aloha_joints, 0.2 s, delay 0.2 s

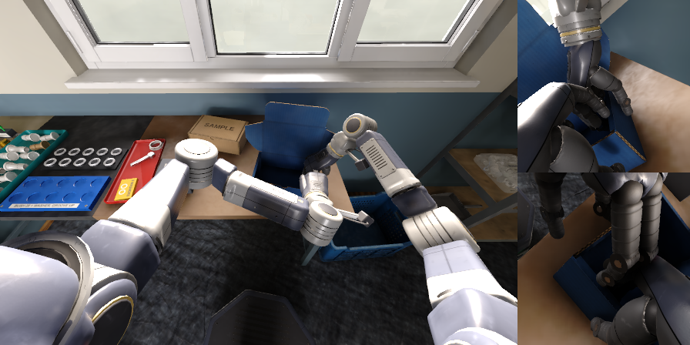R joints 22 64 -58 57 78 -94 -78, 544 -119 34, 4 -15 -99, -26 95 -16, 9, tips 13 35 124, 24 60 125, 6 58 124, -10 43 55, -22 42 51. L joints -5 74 -100 95 15 -94 104, 470 -105 73, 38 -3 -93, -93 2 -38, 54, tips 14 -13 124, 24 -85 125, 6 -80 125, -10 -40 66, -21 -39 59. Torso joints 499. Base. Head 10 50. Camera 105 13 576, 63 11 -77, 17 -99 0
[-0.082, 1.285, -1.743, 1.652, 0.257, -1.638, 1.807, 0.57, 0.014, -0.013, 0.124, 0.024, -0.085, 0.125, 0.006, -0.080, 0.125, -0.010, -0.040, 0.066, -0.021, -0.039, 0.059, 0.391, 1.110, -1.020, 1.002, 1.365, -1.637, -1.364, 0.09, 0.013, 0.035, 0.124, 0.024, 0.060, 0.125, 0.006, 0.058, 0.124, -0.010, 0.043, 0.055, -0.022, 0.042, 0.051, 0.499, 0.000, 0.000, 0.000, 0.173, 0.874]

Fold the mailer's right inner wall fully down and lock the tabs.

[-0.079, 1.275, -1.734, 1.622, 0.318, -1.613, 1.769, 0.69, 0.015, -0.001, 0.125, 0.022, -0.071, 0.126, 0.006, -0.098, 0.125, -0.010, -0.040, 0.066, -0.021, -0.039, 0.059, 0.391, 1.108, -1.021, 0.995, 1.365, -1.636, -1.373, 0.07, 0.013, 0.035, 0.124, 0.024, 0.060, 0.125, 0.006, 0.057, 0.123, -0.011, 0.043, 0.055, -0.021, 0.042, 0.051, 0.498, 0.000, 0.000, 0.000, 0.171, 0.874]
